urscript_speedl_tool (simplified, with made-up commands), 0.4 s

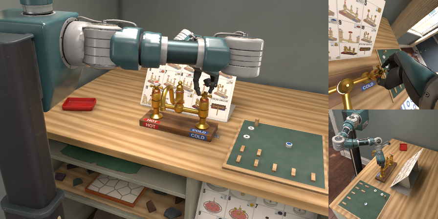R 161 466 1096, 0 100 -1, 93 0 38, 20, tips 15 22 124, 15 71 125, 6 43 74, -10 40 66, -22 39 59. Base. Camera 1512, 1 45 89, 100 -2 0

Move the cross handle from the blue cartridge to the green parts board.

speedl(in_tool([0.000, 0.000, 0.020, 0.00, 0.00, 0.00]), a=5)
rq_move(201)
set_thumb([0.000, 0.000, 0.000])
set_index([0.000, 0.000, 0.000])
set_middle([0.000, 0.000, 0.000])
set_ring([0.000, 0.000, 0.000])
set_little([0.000, 0.000, 0.000])
set_base([0.000, 0.000, 0.000])
